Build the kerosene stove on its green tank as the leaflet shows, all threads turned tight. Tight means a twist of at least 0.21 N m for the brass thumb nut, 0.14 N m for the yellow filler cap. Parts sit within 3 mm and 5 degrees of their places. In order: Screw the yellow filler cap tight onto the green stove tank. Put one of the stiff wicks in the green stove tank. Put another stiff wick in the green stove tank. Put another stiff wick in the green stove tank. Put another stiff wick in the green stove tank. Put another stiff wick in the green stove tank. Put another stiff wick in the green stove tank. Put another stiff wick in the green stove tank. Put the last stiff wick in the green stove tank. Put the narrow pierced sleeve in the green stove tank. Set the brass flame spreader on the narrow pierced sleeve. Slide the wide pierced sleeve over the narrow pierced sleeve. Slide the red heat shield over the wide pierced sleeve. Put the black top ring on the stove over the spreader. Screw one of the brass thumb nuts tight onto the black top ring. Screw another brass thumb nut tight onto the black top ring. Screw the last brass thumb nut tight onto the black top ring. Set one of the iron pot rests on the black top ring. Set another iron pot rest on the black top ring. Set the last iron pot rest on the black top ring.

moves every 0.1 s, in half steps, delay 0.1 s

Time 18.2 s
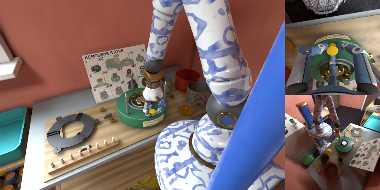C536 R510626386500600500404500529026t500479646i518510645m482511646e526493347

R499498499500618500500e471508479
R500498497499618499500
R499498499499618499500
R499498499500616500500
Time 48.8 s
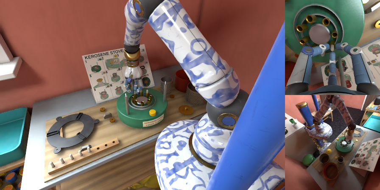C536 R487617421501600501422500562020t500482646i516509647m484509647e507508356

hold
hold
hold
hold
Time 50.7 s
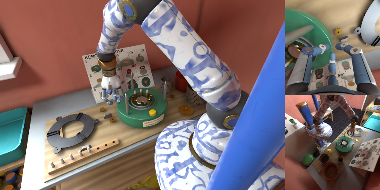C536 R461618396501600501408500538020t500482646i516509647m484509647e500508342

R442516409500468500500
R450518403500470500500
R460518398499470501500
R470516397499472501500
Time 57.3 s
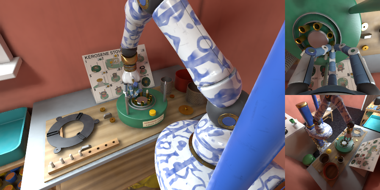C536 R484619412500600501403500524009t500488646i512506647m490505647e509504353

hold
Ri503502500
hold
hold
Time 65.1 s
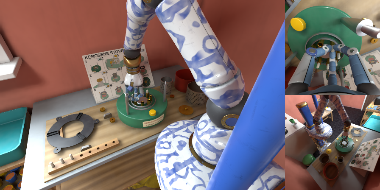C536 R489618404501600501420500560005t500490646i510505646m491505646e511501346

Rt500505498i493496497m506497497
R500498500t500501500i499500500m501500500
Rt500499500i501500500m499500500
R500498500t500498500i501501500m499501500
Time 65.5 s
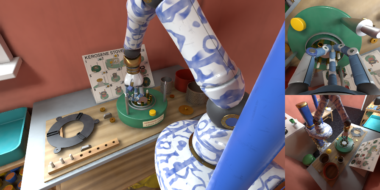C536 R489617404501600501420500560006t500489646i510505647m491505646e511501346

Rt500498499i502501499m498501499
Rt500497499i502501499m498501499
Rt500495500i504503500m495503500
hold
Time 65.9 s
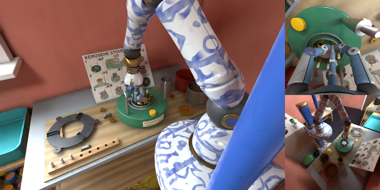C536 R488617404501600501420500560010t500487646i512506646m489506646e511501346

Rt500496501
R500496500
R500482500
R499462499500498500500
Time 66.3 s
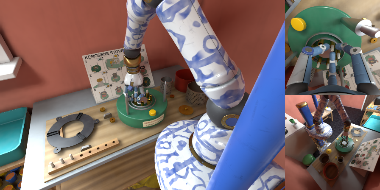C536 R488617404501600501420500560020t500482647i516509647m485509646e511500346

R494436495500494500500e524478473
R488416486500490500500e535472464
R472412469500486500500e539470460
R455420451500484500500e535476462
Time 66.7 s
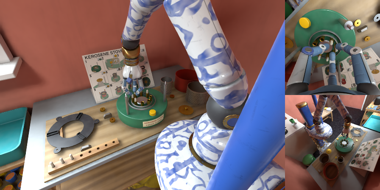C536 R487605403500600501417499556020t500482647i516509647m484509647e516496341

R439448433499482499500e520486464
R429476424499480499500e501496469
R424500420499478499500e486504474
R423512418499476501500e478508474
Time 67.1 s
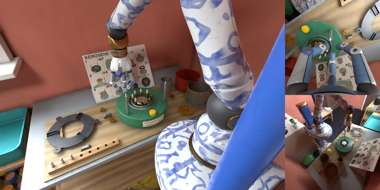C536 R475593390500600501411500545020t500482647i516509647m484509647e521492333

R423520418499476501500
R423520418499476501500
R424520420500476500500
R424518420500474500500
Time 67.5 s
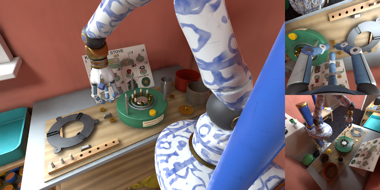C536 R459597373500600501404500529020t500482647i516509647m484509647e516495327

R423518418499474501500
R424520420499476501500
R426528421499478501500
R427538423499478501500e452538470
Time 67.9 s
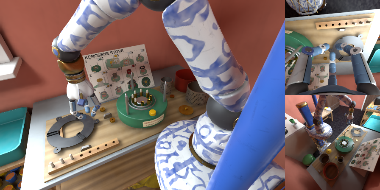C536 R443601356500600501401500512020t500482647i516509647m484509647e508500323

R435554429499478501500
R445570442500480503500
R458586457500482503500
R470596470499484501500
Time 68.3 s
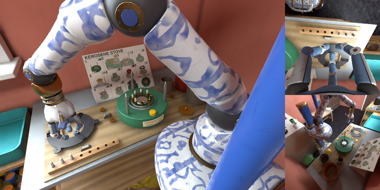C536 R430612341500600501400500496020t500482647i516509647m484509647e497509317

R484584485499488501500
R493564496
R500534500500498503500
R501512501
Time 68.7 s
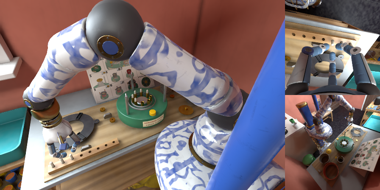C536 R426629336500600500401500488020t500482647i516509647m484509647e489518317

hold
R501500501500500500500
R500502503
R500510503
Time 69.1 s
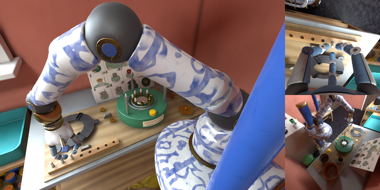C536 R426631336499600500401500487020t500482647i516509647m484509647e489518317

R499520501t500503500i497498500m502499500
R500526500t500505500i495497500m504498500
R500524500t500505500m504498500
R501514501t500505500i495497500m504498500
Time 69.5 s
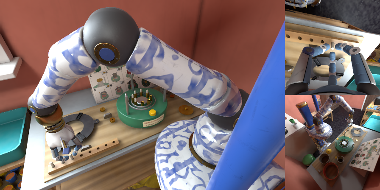C536 R425634337500600500401500487016t500484647i514508647m486508647e487520317

R500506500t500505500i495497500m505498500
Rt500505500i495497500m504498500
Rt500500499i499499499m505497500
Rt500504498i494496496m505497497
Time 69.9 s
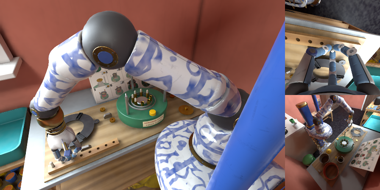C536 R426636337500600500401500487007t500489647i510506648m490506647e487521318

Rt500508495i489493492m510494493
R500496500i488494493
R500478500
R501458501i490495494e515480492
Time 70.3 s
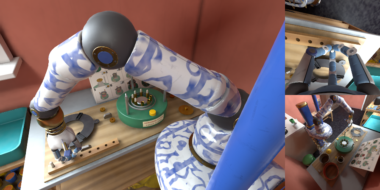C536 R426636337500600500401500487005t500489646i509505646m491505646e487521318

R506434503500504500500m509495495
R514418505500508500500
R536410514500514500500
R558416523500518500500t500509495i488493493m511494493
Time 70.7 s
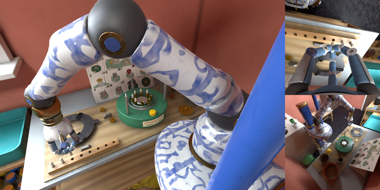C536 R427624337499600500401499490005t500489646i509505646m490505646e492515317

R578434531500520497500t500510495i487492492m512493492
R592454538500522497500t500511495i486492492m513492492
R600472542500524497500e568450508
R604480546501524499500e567456510
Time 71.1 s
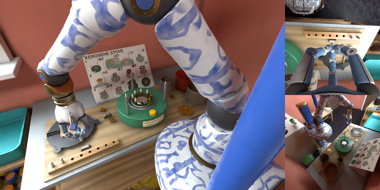C536 R441610343499600500400499504005t500490646i509505646m491505646e506501318

R601482552501526499500e564462516
R599482558500528497500e560466520
R593482564500528497500e555472523
R588482570500526497500e551476525
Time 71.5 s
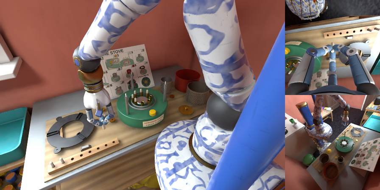C536 R462605354499600501402499522004t500490646i509505647m491506646e520493322

R583482578501528499500e542482525
R576482583501528499500
R568482589500526497500
R562482595500524497500
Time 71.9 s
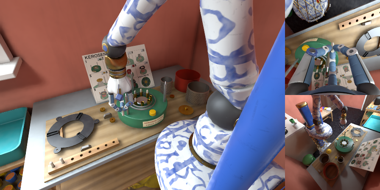C536 R479601369499600501409499541004t500490646i509505647m491506646e529489327

R557482598501522499500
R554486598501522499500
R549510591501520499500
R542534579501518499500t500509495i488493492m511493493
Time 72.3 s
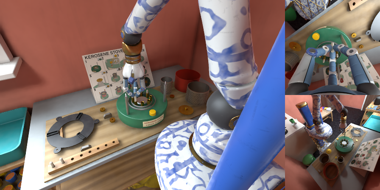C536 R491598389500600500417500555004t500490646i509505647m491506646e529489333

R526548551503512500500t500508496i489493494m510494495
R514550523501508501500t500509495i488493492m511493493
R505534507t500511494i486492491m513492492e475514510
hold
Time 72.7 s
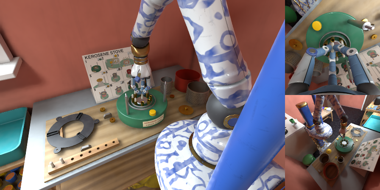C536 R497606401500600501422500563005t500490646i509505647m490506646e521493340

R499500499t500509495i489493493m511493493
Rt500507497i491494495m509495495
hold
hold
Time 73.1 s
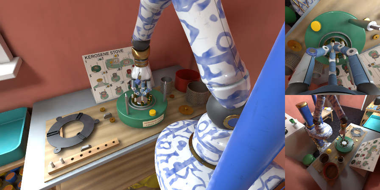C536 R498608401500600501423500563005t500490646i509505646m490506646e519494340

Rt500508496
R497498500
hold
hold
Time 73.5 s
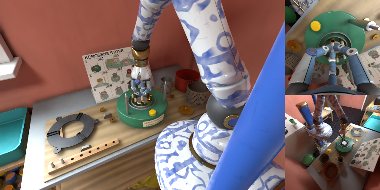C536 R497608401500600501423499563005t500490647i509505647m491506646e519494340

hold
R503508500
R503516500
R501520499
R500520500
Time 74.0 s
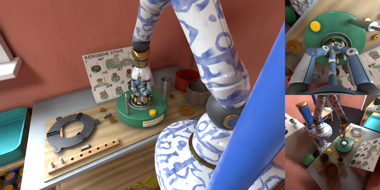C536 R497609401500600501423499563005t500490646i509505647m491506646e519495341

R500522500
R500526500
R500532500
R501532501
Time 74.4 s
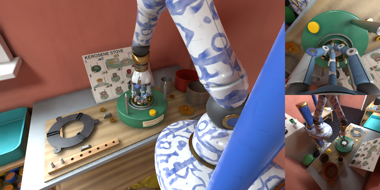C536 R497614401500600501423500563005t500490646i509505647m491506646e516496343

R500522500
hold
Ri489494494m509493495
Rt500509495i488493493m510493494
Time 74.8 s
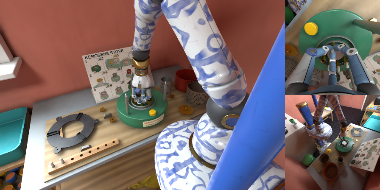C536 R498619401500600501423500563005t500490646i509505647m491506646e514498345

Rt500507496i490495494m508494495
R500500500t500502499i497498499m503498499
Rt500499500i501500500m500501500
Rt500499500i501501500m499501500
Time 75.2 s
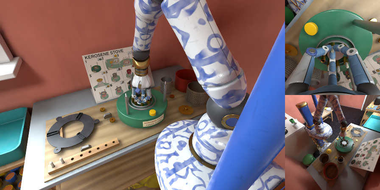C536 R498619401500600501423500563005t500489646i509505647m490506646e514498345

Rt500498500i502501500m498501500
Rt500498500i502501500m498501500
Rt500494500i506503500m495503500
Rm495503500
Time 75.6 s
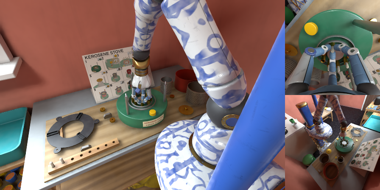C536 R498619401500600501423500563011t500487646i511506647m488507646e514498345

Rm497502500
R500496500t500498500
R500482500
R500462500500498500500
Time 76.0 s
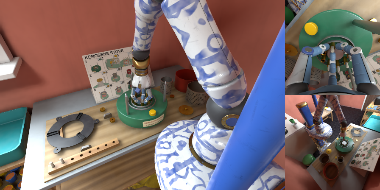C536 R498618401500600501423500563020t500482646i516509647m484509646e514498345

R497436497500494500500
R491416492500490500500
R478406480500488500500
R463410469499484499500e542476460
